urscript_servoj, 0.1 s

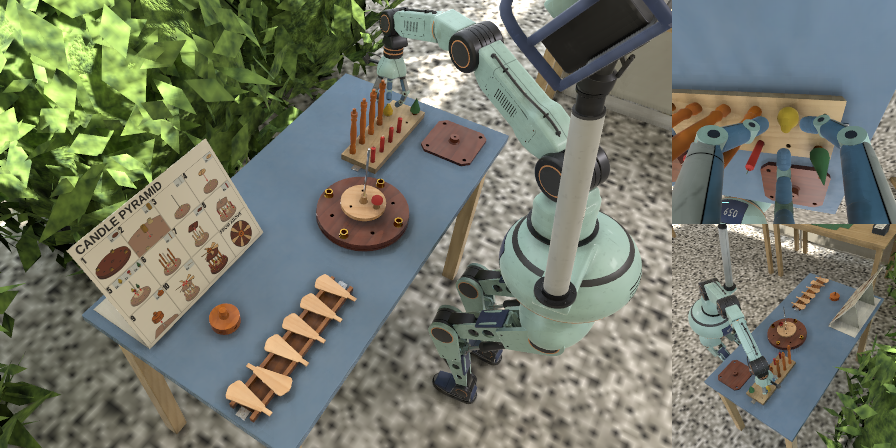R joints 27 55 48 10 75 91, 559 -265 79, -8 14 -99, -51 -86 -8, 41, tips 0 -28 146, 25 15 147, -25 14 146. Torso joints 195. Base. Camera -79 1065 1186, 34 -55 -76, -84 -54 1
servoj([0.4638, 0.9612, 0.8445, 0.1801, 1.3163, 1.5810])
rq_move(181)
set_thumb([0.000, -0.028, 0.146])
set_index([0.025, 0.015, 0.147])
set_middle([-0.025, 0.014, 0.146])
set_torso([0.195])
set_base([0.000, 0.000, 0.0000])

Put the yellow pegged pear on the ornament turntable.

servoj([0.4633, 0.9655, 0.8460, 0.1801, 1.3104, 1.5802])
set_index([0.025, 0.015, 0.146])
set_middle([-0.026, 0.015, 0.146])
